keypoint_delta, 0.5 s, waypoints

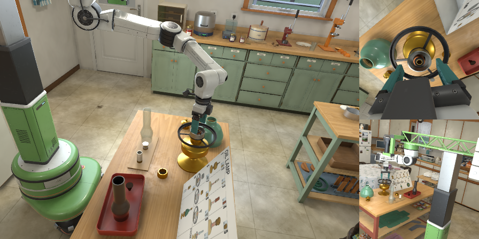R 142 609 862, 0 100 0, -45 0 -89, 86. Base. Camera 840, 5 56 83, 100 -9 0

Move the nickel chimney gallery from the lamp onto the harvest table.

R499537500 B500500500
